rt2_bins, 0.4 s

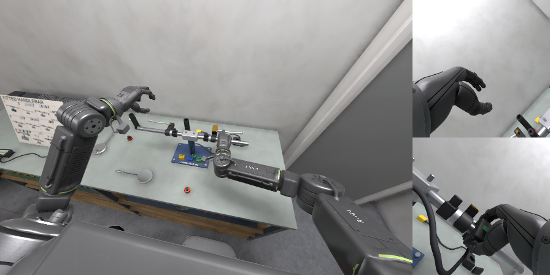R 578 24 176, 64 3 -77, 77 3 64, 43, tips 11 9 104, 20 64 105, 5 64 104, -8 36 47, -18 35 43. L 493 291 423, 62 -16 -77, -74 20 -64, 34, tips 12 -16 105, 20 -62 106, 5 -63 105, -8 -34 55, -18 -33 49. Base. Head 11 50. Camera 128 15 720, 63 12 -76, 19 -98 0

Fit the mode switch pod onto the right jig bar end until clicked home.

0 129 128 128 128 181 127 166 128 128 128 128 128 128 128 128 128 128 128 128 128 128 128 128 128 128 128 128 128 150 128 128 128 128 128 128 128 128 128 128 128 128 128 128 128 128 128 128 128 128
